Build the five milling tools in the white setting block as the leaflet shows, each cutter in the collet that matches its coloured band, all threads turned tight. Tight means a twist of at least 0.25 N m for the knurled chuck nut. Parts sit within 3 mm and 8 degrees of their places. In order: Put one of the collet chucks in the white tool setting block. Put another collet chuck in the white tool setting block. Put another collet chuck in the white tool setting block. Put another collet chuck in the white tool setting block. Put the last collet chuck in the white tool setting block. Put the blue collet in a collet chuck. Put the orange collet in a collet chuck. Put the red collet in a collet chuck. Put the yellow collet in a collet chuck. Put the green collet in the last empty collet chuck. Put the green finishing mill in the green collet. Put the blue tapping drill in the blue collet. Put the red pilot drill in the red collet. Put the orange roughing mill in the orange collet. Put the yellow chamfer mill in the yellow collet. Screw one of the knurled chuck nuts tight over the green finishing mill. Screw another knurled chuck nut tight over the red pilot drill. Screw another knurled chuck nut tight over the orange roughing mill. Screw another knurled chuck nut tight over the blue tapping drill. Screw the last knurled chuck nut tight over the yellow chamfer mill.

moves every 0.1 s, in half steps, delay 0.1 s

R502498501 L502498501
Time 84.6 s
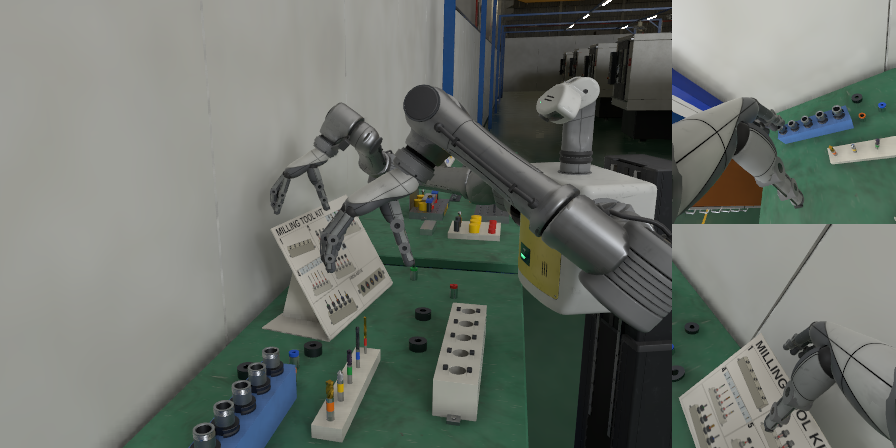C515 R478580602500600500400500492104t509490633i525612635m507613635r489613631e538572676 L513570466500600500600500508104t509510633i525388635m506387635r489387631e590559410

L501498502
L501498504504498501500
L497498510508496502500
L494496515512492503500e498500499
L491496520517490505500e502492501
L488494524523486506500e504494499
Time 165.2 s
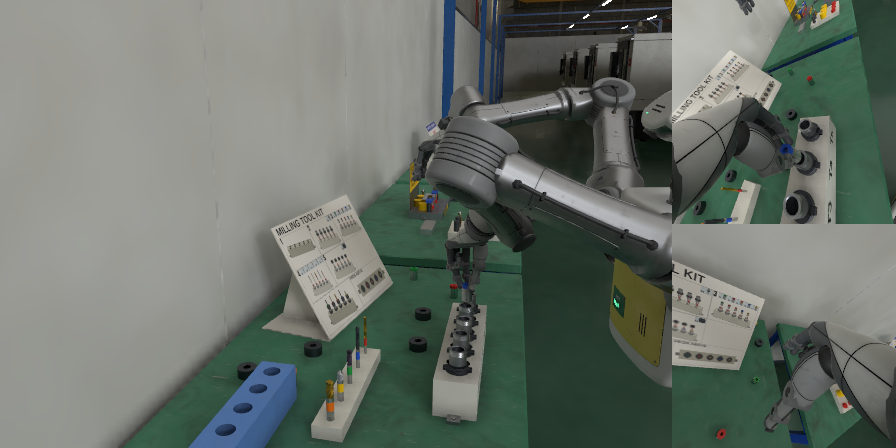C515 R565573649500600500440501580104t509490633i525612635m507613635r489613631e671523620 L570613549501600500533500406013t516463634i525435635m507433635r489453560e548530446

Lt501485495
L502498499t501485495
Lt501485495
Lt501485495
Lt501485495
L501498496t501485495
Lt501485495
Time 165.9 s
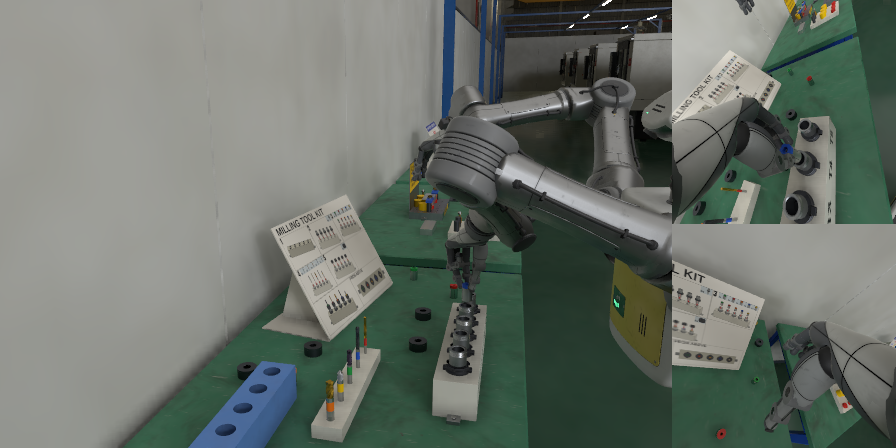C515 R566573649500600500440501580104t509490633i525612635m507613635r489613631e671523620 L570613549501600500533500406013t516463634i525435635m507433635r489453560e548530446

L501500496t501485495
Lt500485495
Lt500485495
Lt500485495
L503502497503498505500t500485495
L503506497504498507500t500485495
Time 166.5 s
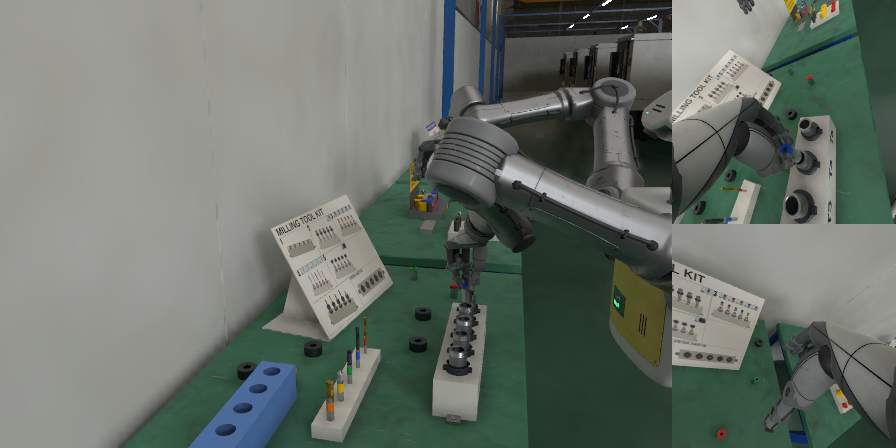C515 R566573649500600500440501580104t509490633i525612635m507613635r489613631e671523620 L570613549500600500534500406013t516463634i525435635m507433635r489453560e547531446

L505510497505500505500t500485495
L505510497t500485495
L503510497t500485495
L502508499t500485495
L502508499t500485495
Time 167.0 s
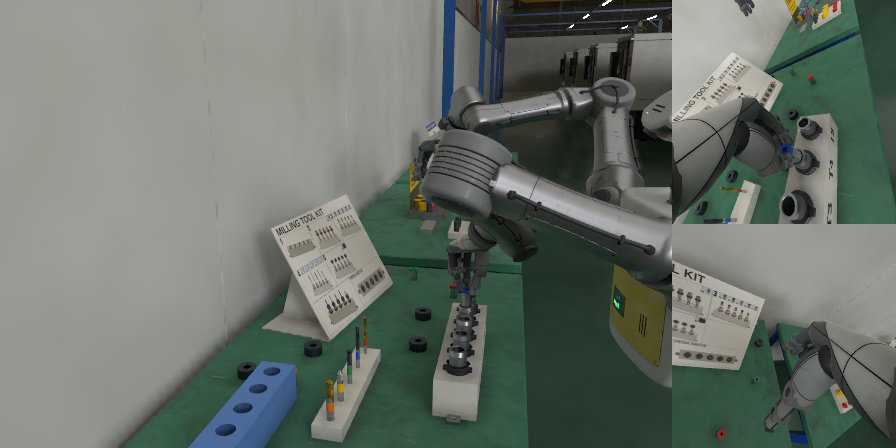C515 R566573649500600500440501580104t509490633i525612635m507613635r489613631e671523620 L570616549497600503534504406013t516463634i525435635m507433635r489453560e546535446

L501508498t500485495
L501508498t500485495e498506506
L503508497t500485495e498506506
L503510497t500485495e498508506
L503510497t500485495
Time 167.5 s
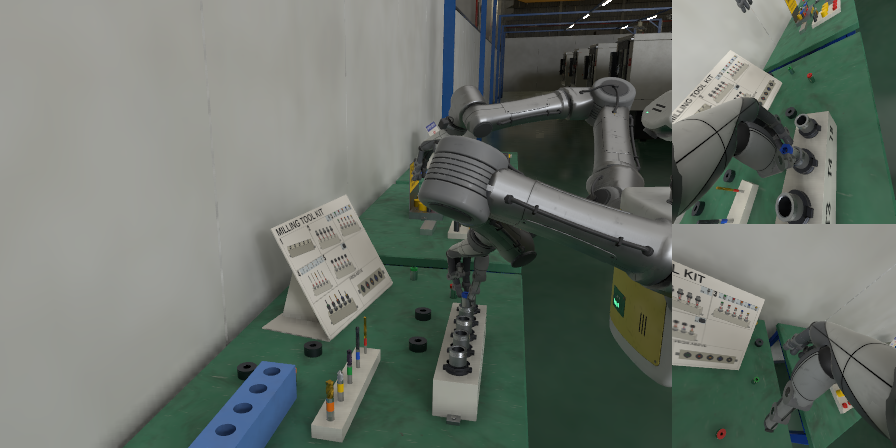C515 R566573649500600500440500580104t509490633i525612635m507613635r489613631e671523620 L570619549497600503534504406013t516463634i525435635m507433635r489453560e545537447

L501508498t500485495
L501508498t500485495
L503508497t500485495
L503508497t500485495
L502506499t500485495
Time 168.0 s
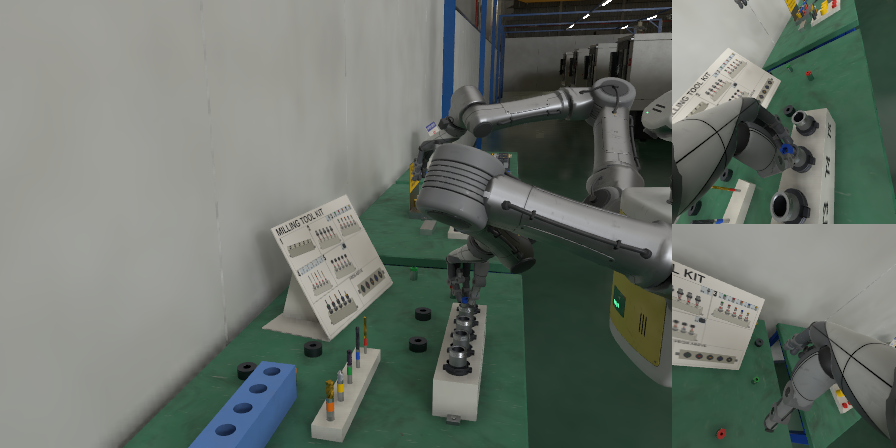C515 R566573649500600500440500580104t509490633i525612635m507613635r489613631e671523620 L570622549497600503534504406013t516463634i525435635m507433635r489453560e544540448

Lt500485495
Lt500485495
Lt500485495
L502498499t500485495
Lt500485495
Lt500485495
Lt500485495
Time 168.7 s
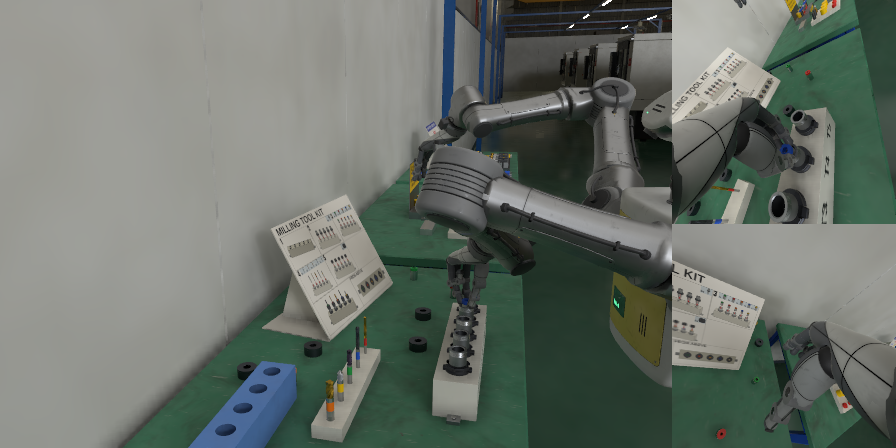C515 R566573649500600500440501580104t509490633i525612635m507613635r489613631e671523620 L570622549497600503534504406013t516463634i525435635m507434635r489453560e544540448

Lt500485495i499506498m500507497
Lt500493498i500503499m500504499
Lt500501500i499500500m500501500
Li500499500m500499500
hold
Lt500500499i500499500m500498500
Lt500501500i500498500m500498500
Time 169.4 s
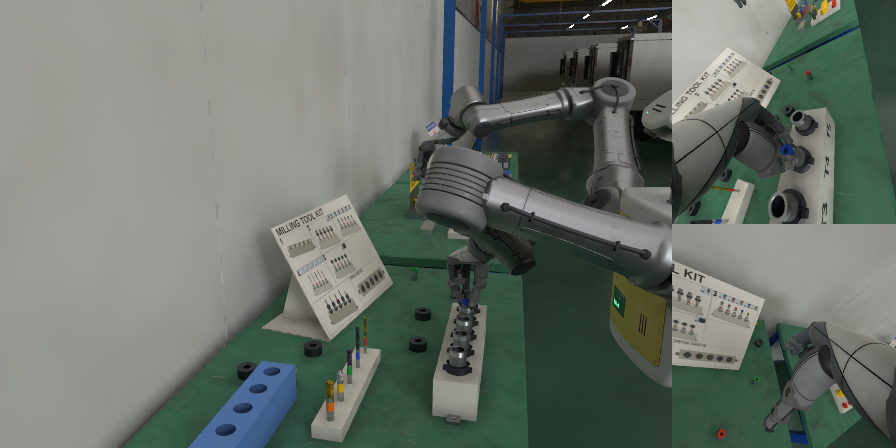C515 R566573649500600500440500580104t509490633i525612635m507613635r489613631e671523620 L571622549497600503534504406016t516466634i526434635m507433635r489453560e544540448

Lt499505500i500494500m500494500r500501501
Lt499508500i500492500m500491500r500502505
Lt499506500m500493500r500503507
Lm500498500r500503507
Lt500501500r500501506
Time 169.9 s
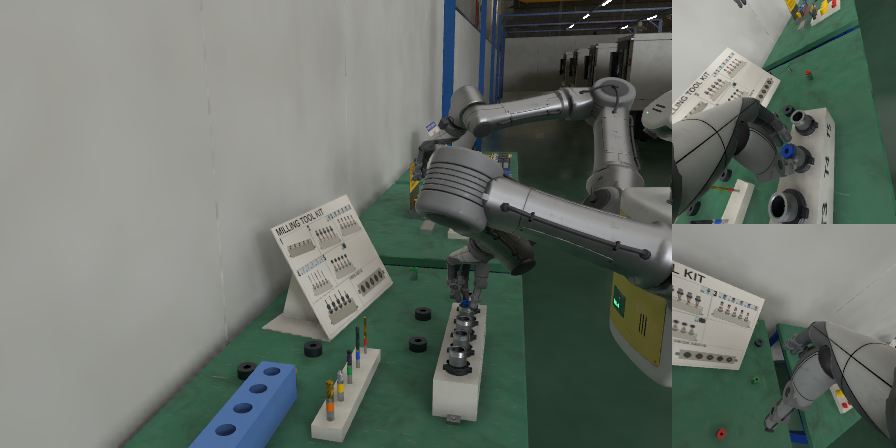C515 R566573649500600500440501580104t509490633i525612635m507613635r489613631e671523620 L571622549497600503534504406032t515473634i525426635m507424635r489456566e544540448

Lt500501500m500501500
L501486496t500502500i500498500m500499500
L499468496r500500501
L482456491500496500500
L459456483500492500500t500501500
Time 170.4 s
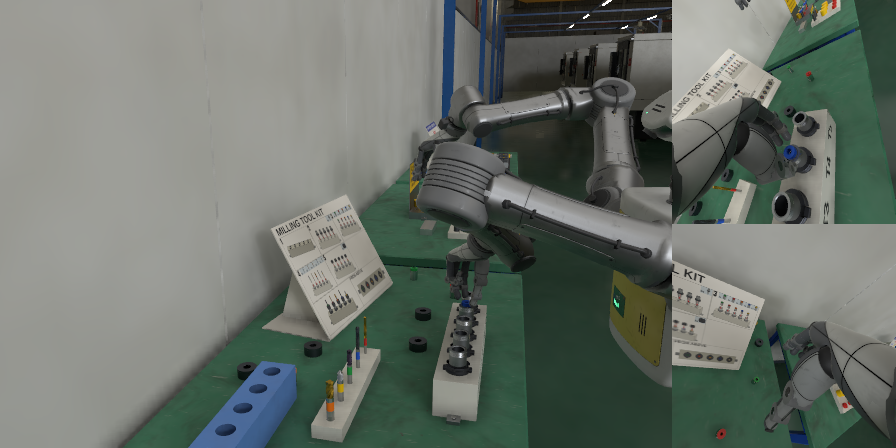C515 R566573649500600500440501580104t509490633i525612635m507613635r489613631e671523620 L570618549497600503534504406035t514474634i525424635m507424635r489456571e545536446

L430464474500490500500
L410476466500488500500e502478451
L396488463501486498500e502486453
L392494462501484498500
L392498462498484499500
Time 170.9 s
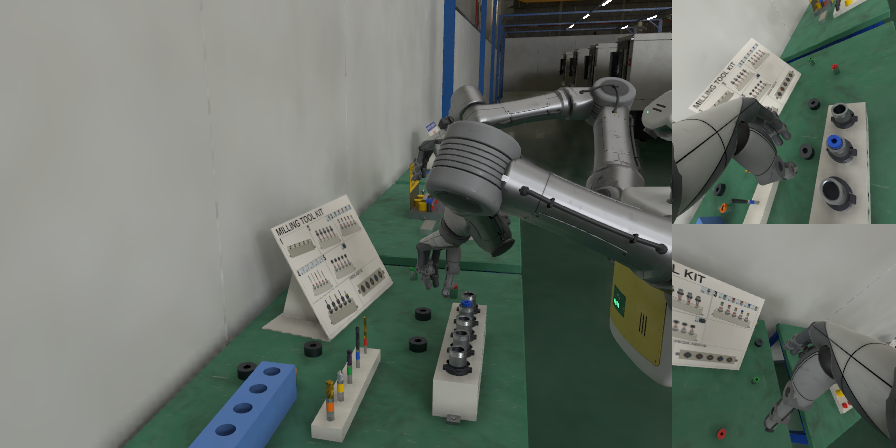C515 R566573648500600500440500580104t509490633i525612635m507613635r489613631e671523620 L548612541498600503544503410035t514475634i525423635m507424635r489457571e546531433

L392498462498486499500
L394500462500486500500
L394500462500486500500e498504483
L394500462499486502500e500500492
L394498462499484502500
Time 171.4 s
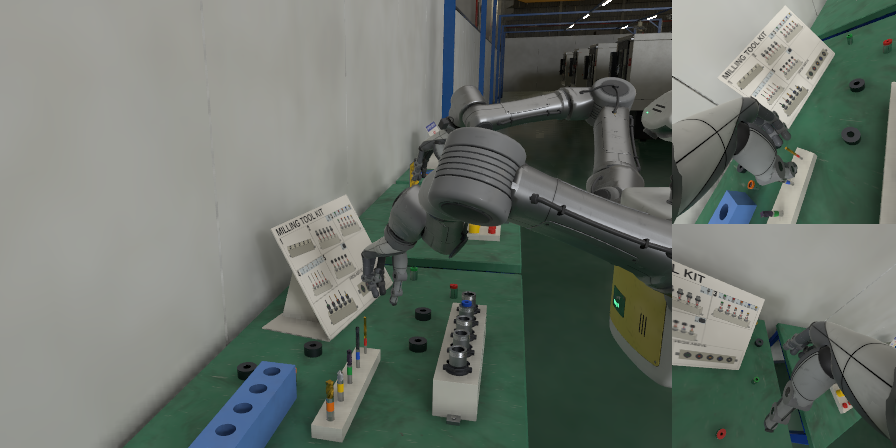C515 R566573649500600500440500580104t509490633i525612635m507613635r489613631e671523620 L519612532499600502555502417035t514475634i525423635m507424635r489457571e545531426

L394500462500484500500
L394500462500486500500
L396512463498486499500e491524512
L400528464498486501500e487534519
L413550469499486502500e480550520
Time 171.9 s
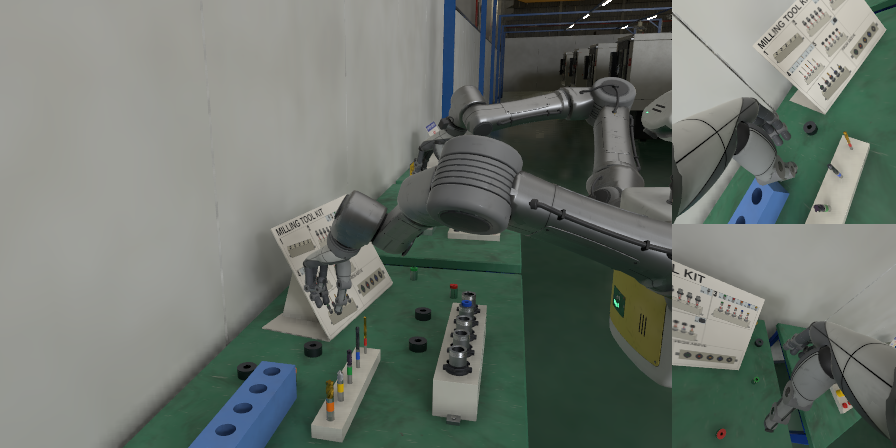C515 R566573648500600500440500580104t509490633i525612635m507613635r489613631e671523620 L490614523500600501566500425035t514475634i525423635m507424635r489457571e543537427

L428572475499484502500e478564521
L451588481499486502500e477570523
L472594489499486502500e482568520
L489580495500490500500e487558517
L499558498500494500500e491546512
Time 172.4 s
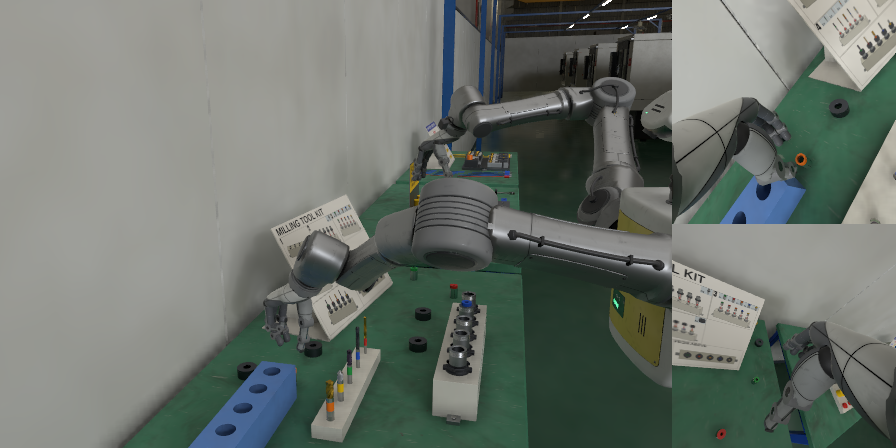C515 R565573649500600500440500580104t509490633i525612635m507613635r489613631e671523620 L475635518501600500575500434035t514475634i525423635m507424635r489457571e539552431

L502530499e494530509
L502512499501498502500e499512504
L502500499e499506504
hold
hold
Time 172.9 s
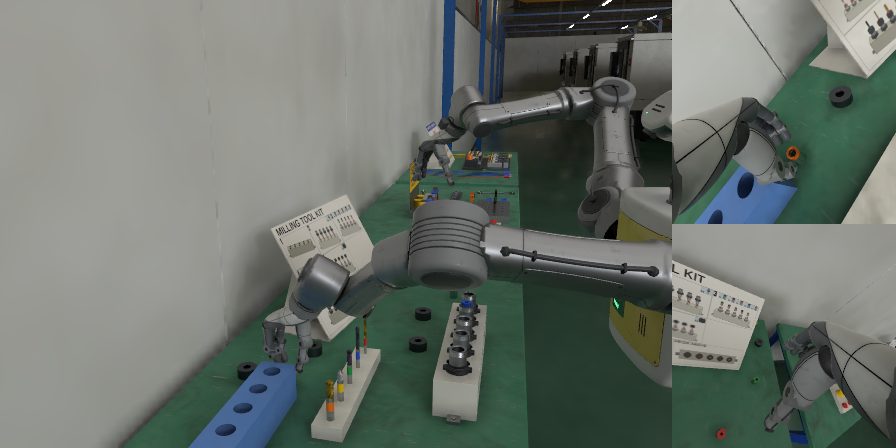C515 R566573649500600500440500580104t509490633i525612635m507613635r489613631e671522620 L475641518500600501576500435035t514475634i525423635m507424635r489457571e538555431

L502500499
L504508499
L504518499
L504520501
L502516501
